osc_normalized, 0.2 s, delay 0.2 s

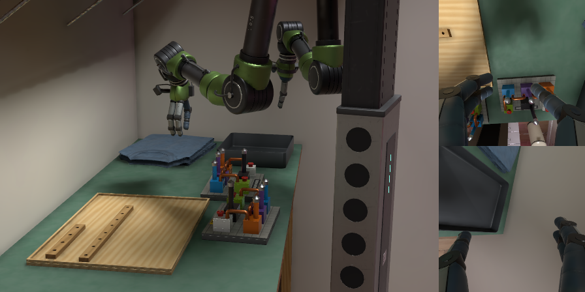R 320 -512 1095, 48 -57 -67, 43 -51 74, 126, tips 0 -75 146, 12 74 147, -12 74 147. L 462 -48 1028, 0 -1 -100, 10 -100 1, 59, tips 0 39 145, 12 -38 147, -12 -37 147. Base. Camera -454 1718 1481, 39 -88 -25, -91 -41 0

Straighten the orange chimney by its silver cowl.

[0.000, 0.000, 0.000, 0.000, 0.000, 0.000, -1.00, 0.000, 0.000, 0.000, 0.000, 0.000, 0.000, 0.000, 0.000, 0.000, 0.002, 0.005, -0.009, 0.000, 0.000, 0.000, 0.05, 0.000, 0.000, 0.000, 0.000, 0.000, 0.000, 0.000, 0.000, 0.000, 0.000, 0.000, 0.000]
